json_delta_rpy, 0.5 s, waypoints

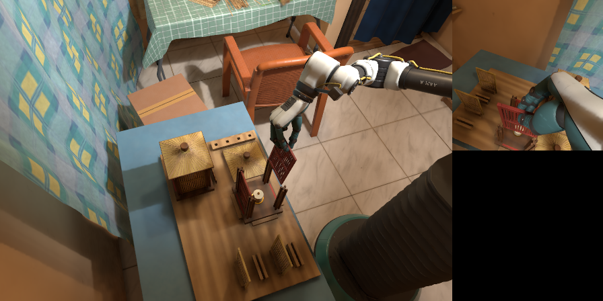R 489 -366 382, 5 43 -90, 99 -12 0, 1, tips 15 37 125, 24 53 126, 7 53 125, -10 42 58, -21 41 53. Base. Camera 844 -23 1100, -23 -47 -85, -91 42 1

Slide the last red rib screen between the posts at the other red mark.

{"arm": {"position": {"x": -7.6, "y": -0.7, "z": -5.8}, "rotation": {"roll": 2.3, "pitch": 0.4, "yaw": -3.4}, "grip": 0.00, "thumb": {"thumb_x": 1.8, "thumb_y": 7.2, "thumb_z": -2.0}, "index": {"index_x": -0.9, "index_y": -5.0, "index_z": -2.2}, "middle": {"middle_x": -0.4, "middle_y": -3.3, "middle_z": -1.7}, "ring": {"ring_x": 0.2, "ring_y": -0.2, "ring_z": -0.1}, "little": {"little_x": 0.7, "little_y": -0.1, "little_z": 0.4}}}
